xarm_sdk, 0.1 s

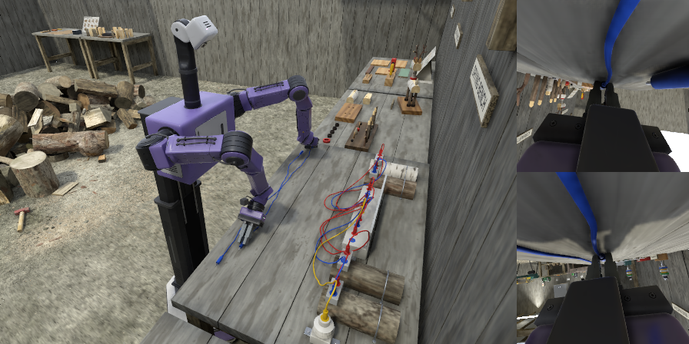R 336 -155 18, 2 -79 -61, 100 3 0, 11. L 301 712 18, -3 79 -61, -100 -4 0, 11. Base. Camera 821 -894 883, -41 74 -53, 88 47 -2
right.set_servo_cartesian([336.5, -154.7, 18.4, 180.0, 52.2, 91.7])
right.set_gripper_position(101)
left.set_servo_cartesian([300.8, 712.5, 18.4, 180.0, 52.3, -87.7])
left.set_gripper_position(99)
base.move(0.0, 0.0, 0.0)

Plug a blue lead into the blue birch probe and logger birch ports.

right.set_servo_cartesian([336.7, -154.6, 51.5, 178.7, 51.1, 89.6])
right.set_gripper_position(0)
left.set_servo_cartesian([300.9, 713.8, 52.3, 181.8, 50.9, -84.8])
left.set_gripper_position(0)
